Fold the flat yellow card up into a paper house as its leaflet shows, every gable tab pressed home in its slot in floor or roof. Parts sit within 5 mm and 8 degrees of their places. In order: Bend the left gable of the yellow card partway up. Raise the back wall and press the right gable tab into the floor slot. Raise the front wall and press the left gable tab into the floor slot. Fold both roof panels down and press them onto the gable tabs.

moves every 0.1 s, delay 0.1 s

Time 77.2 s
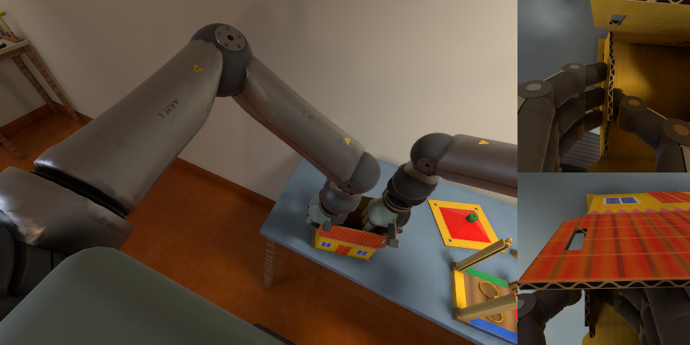C551 R580653324501600502402501520000t500483643i523498645m500497645r477497644e618549271 L545655333507595530597500476000t500509643i523495646m500495646r477495645e486543337

R499501497500500500500t500499500i500501500m500501500r500501500 L501503499t500501500i500499500m500499500r500499500
R499498497 L501500499
R500495498t500500499i500501500m500501500r500501500 L500496498t500500499i500499499m500500499r500500499
R499491499m500501500r500502500 L499492498t500501499m500500499r500500499
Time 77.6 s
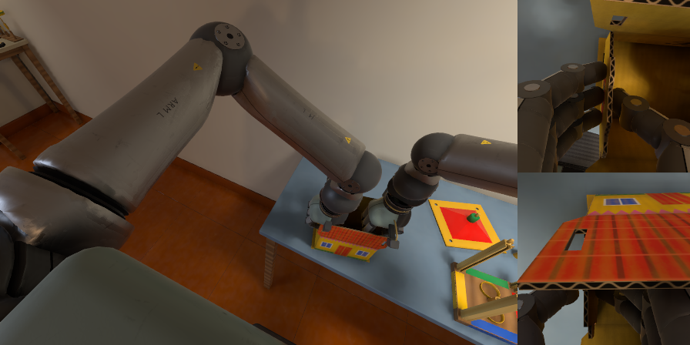C551 R580653322501600501402501520001t500480644i523500646m500499645r477498645e618548268 L544654332507595529597501476001t500512643i523493646m500493647r477493646e485542335

R499484499500498500500t500496500i500505500m500506500r500505500 L497486499500500499500t500504500i500495500m500495500r500495500
R499477500500497500500t500490500i500513500m500514500r500514501e499484499 L496481500499500498500t500511501i500488501m500486500r500487501
R500471501499496500500t500485501i500517500m500520501r500521502 L494476501498500498500t500516501i500485501m500484500r500484501
R500467501499495500500t500485501i500521501m500518501r500518501 L492473502497500498500t500516501i500485500m500485500r500485501
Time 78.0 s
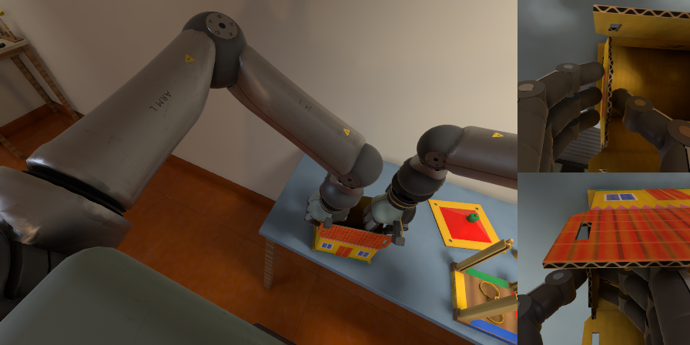C551 R580645322501600501401501517015t500475644i523507646m500507645r477506645e618542267 L544648332509596528597499476015t500518644i523486646m500486646r477486646e481538337

R501469500499494501500t500486501i500520501m500520501r500520501 L491472503496500498500t500512501i500489500m500489500r500489500
R501472500499493501500t500487501i500518501m500518501r500518501e497479497 L490473503496501497500t500506501i500493500r500494500
R500480500499491500500t500487500i500515500m500516500r500517500e493477500 L490477502496501497500t500502500
R498488501499490500500t500487500i500514500m500514500r500515500e492484503 L488482502496500497500t500499500
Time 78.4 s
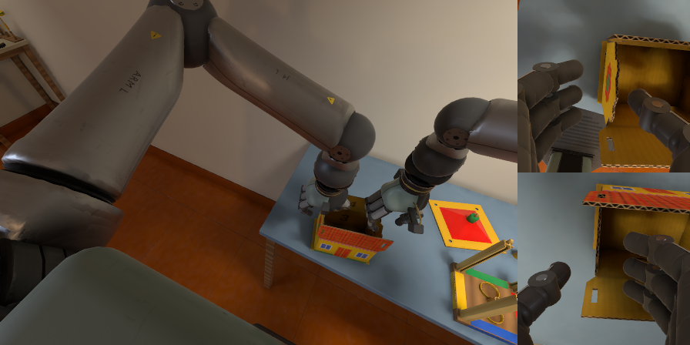C551 R580632322500600500400500507053t500459645i523530647m500530647r477529647e617532265 L540636333513596523597493475040t500531645i523473646m500473646r477473646e469531339

R495493502500488500500t500487500i500513500m500513500r500513500 L483486502496500496500
R492495502500484500500t500487500i500512500m500512500r500512500 L479488501496500496500
R489496502500482500500t500487500i500512500m500512500r500512500 L475491498497500496500e464497503
R487496503500481500500t500487500i500512500m500512500r500512500 L473491497497500495500e458498502
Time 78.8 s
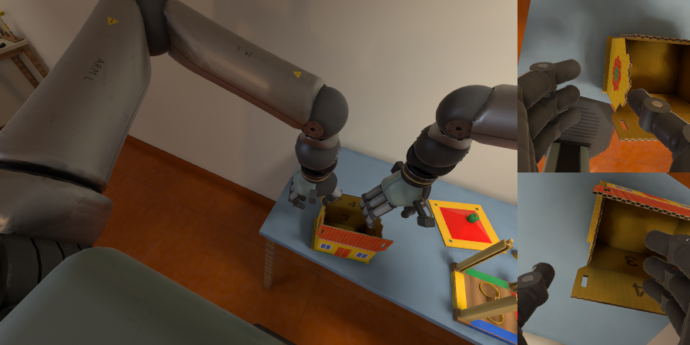C551 R578630323500600500401500486083t500444645i523545647m500545647r477545647e615529267 L533630334518597517596487476040t500530645i523473646m500472646r477473646e454529340

R486497503500481500500t500486500i500512500m500512500r500512500 L473492496497501495500e456501501
R486498503500481500500t500489500i500512500m500512500r500512500 L473493497497501496500e458503499
R488499503500481500500t500493501i500511500m500511500r500511500 L475495497497500496500e462504497
R489499502500481500500t500495500i500511499m500511499r500511499 L478495496497500496500
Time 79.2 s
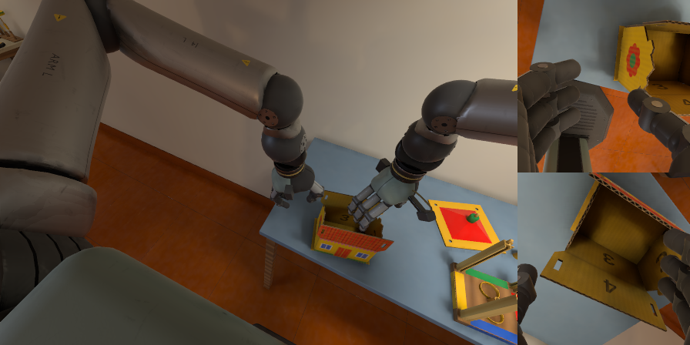C551 R573628325500600500409500458112t500430645i523560647m500560647r477560647e611527270 L522627332525596513595479476040t500530645i523473646m500472646r477473646e436529340

R491499501500481500500t500496499i500511499m500511499r500511499 L482496496498500497500
R492500501500481501500t500497499i500509500m500509500r500509500e495503505 L486497497
R493500501500481501500i500506500m500506500r500506500 L492498498499500499500
R494501500500481500500
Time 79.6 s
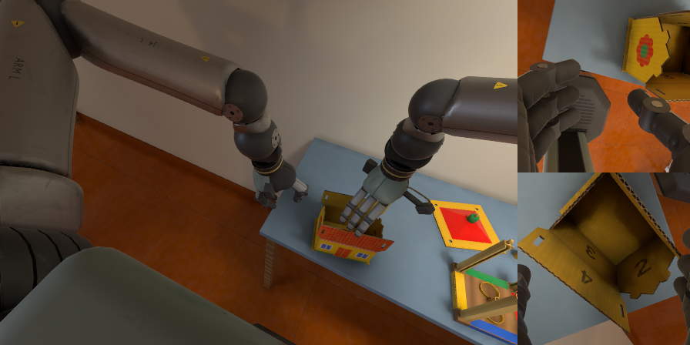C551 R569628326500600500425500434126t500426645i523573646m500573646r477573646e609527272 L515626331529595511594474477040t500530645i523473646m500472646r477473646e427531338

R495502500500481500500
R495502500500481500500
R495502500500481500500
R495502500500481501500
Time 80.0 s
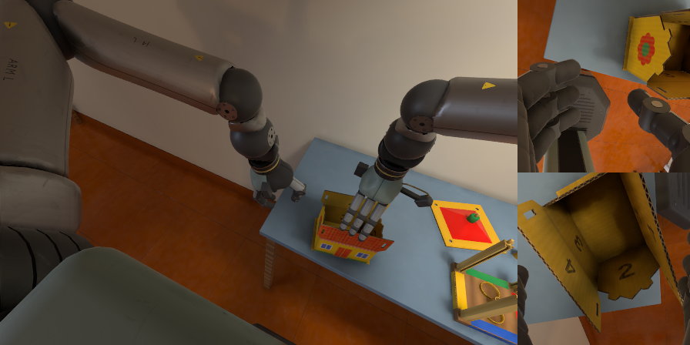C551 R566629327501600499447500415126t500425645i523574647m500574647r477574647e606526273 L514626331529595510594474477040t500530645i523473646m500472646r477473646e426531338

R496503500500482501500
R497503500500483500500
R497502499500487500500
R498501499501492500500
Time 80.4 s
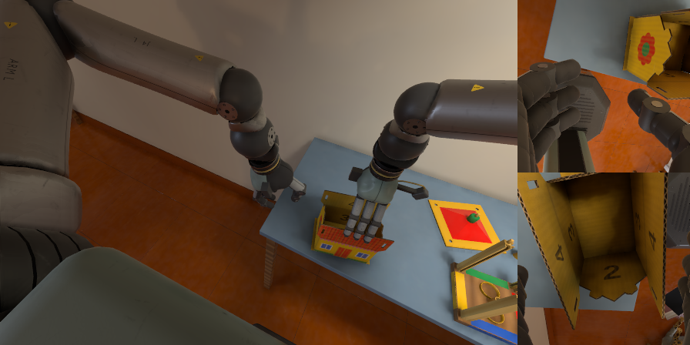C551 R564631327500600499471499404126t500424645i523574647m500574647r477574647e604525275 L515626331529595510594474477040t500530645i523473646m500472646r477473646e426531338

hold
R500500499500499500500
hold
hold
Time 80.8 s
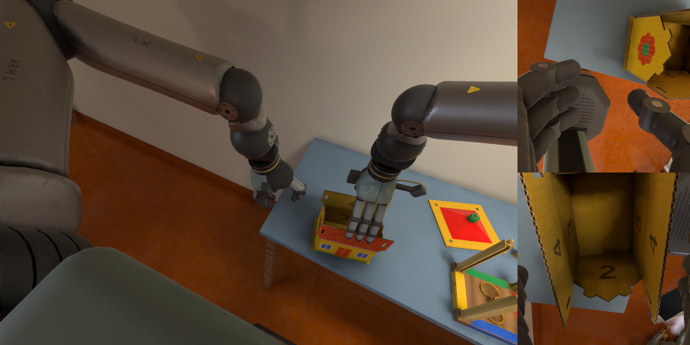C551 R564631327500600500476500403126t500424645i523574647m500574647r477574647e604525275 L515626331529595510594474477040t500530645i523473646m500472646r477473646e426531338

hold
hold
hold
L501499498
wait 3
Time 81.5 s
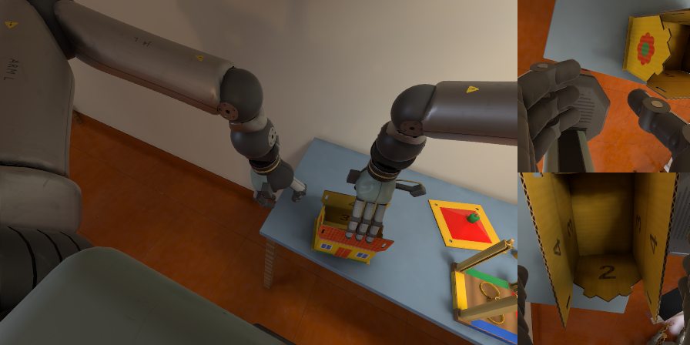C551 R564631327500600500476500403126t500424645i523574647m500574647r477574647e604525275 L515626331529595510594474477040t500530645i523473646m500472646r477473646e426531338

R500503498t500504500i500496500m500496500r500496500
R500508498500501500500t500508500i500493500m500493500r500493500
R500513498t500510500i500490500m500490500r500490500e499507504
R500515498501501501500t500511500i500490500m500490500r500490500e499508504
R500513498t500509500i500490500m500490500r500490500
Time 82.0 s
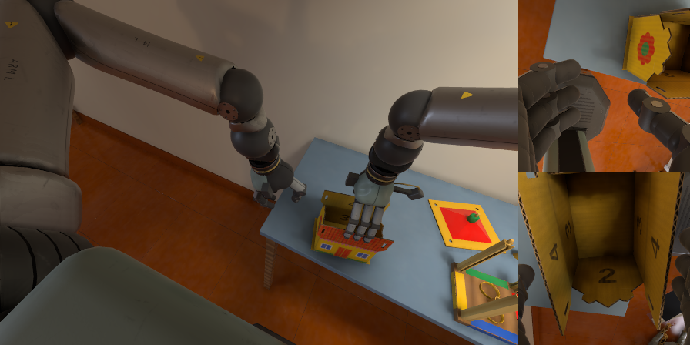C551 R564636327500600500475500403114t500433645i523565647m500565647r477565647e604528276 L515626331529595510594474477040t500530645i523473646m500472646r477473646e427531338

R500508498501501500500t500508500i500490500m500490500r500490500
R501504499t500494500i500489500m500489500r500489500
R500503499t500501501i500499500m500499500r500499500
R500503499t500517503i500496501m500496501r500496501
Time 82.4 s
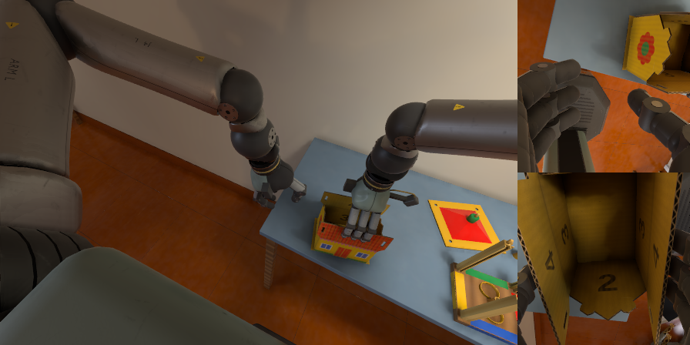C551 R564639327500600501474500403101t500435645i523554647m500554647r477554647e604530276 L515626331529595510594474477040t500530645i523473646m500472646r477473646e427531338

Rt500534501i500492501m500492501r500492501
Rt500535500i500487501m500487501r500487501
Rt500528498i500480499m500480499r500480499
Rt500524495i500479498m500479498r500479498
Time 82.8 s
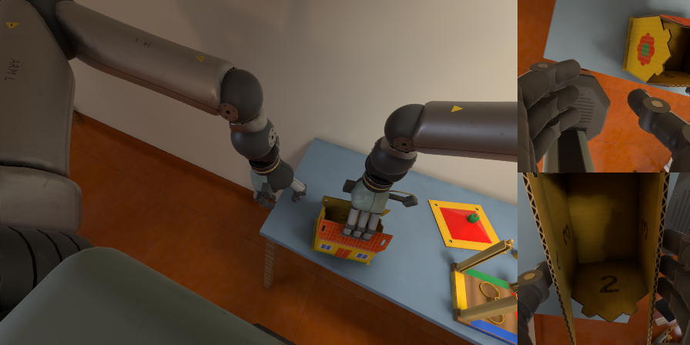C551 R564640327500600501474501403079t500454648i523551647m500551647r477551648e604530276 L515626331529595510594474477040t500530645i523473646m500472646r477473646e427531338

Rt500523494i500479498m500479498r500479498
Rt500526492i500481497m500481497r500481497
Ri500484498m500484498r500484498
Rt500522493i500482497m500482497r500482497
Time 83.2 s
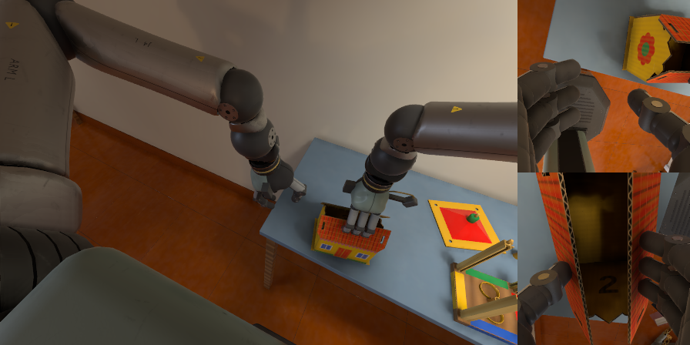C551 R564640327500600501474501403048t500468644i523533646m500533646r477533646e604530276 L515626331529595510594474477040t500530645i523473646m500472646r477473646e427531338

Rt500515496i500485498m500485498r500485498
Rt500509499i500489499m500489499r500488499
Rt500504500i500493500m500493500r500493500
Rt500500501i500498501m500498501r500498501
